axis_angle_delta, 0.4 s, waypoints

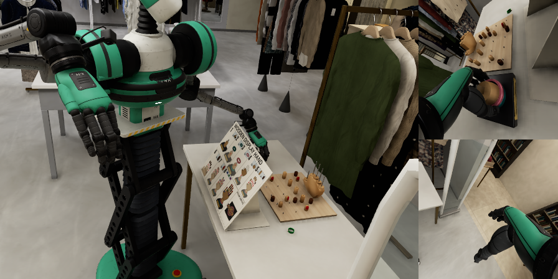R 391 -413 603, 0 0 -100, 100 0 0, 96, tips 15 -12 123, 21 106 124, 4 106 125, -13 107 122, -28 104 102. L 135 574 57, -1 0 -100, -100 -2 1, 70, tips 15 -6 124, 21 -91 125, 4 -91 124, -13 -85 122, -26 -83 111. Base. Camera 909 -697 937, -57 67 -48, 72 69 10

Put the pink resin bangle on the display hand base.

right position: 0.0 0.0 0.0; rotation: -0.44 0.81 0.39 0.2
left position: -0.3 0.0 -0.4; rotation: -0.54 0.33 0.77 0.8; gripper: 7.6; thumb: 0.0 0.3 0.0; index: 0.0 -0.3 0.0; middle: 0.0 -0.3 0.0; ring: 0.0 -0.4 0.0; little: 0.0 -0.4 -0.1
base: 0.0 0.0 0.0
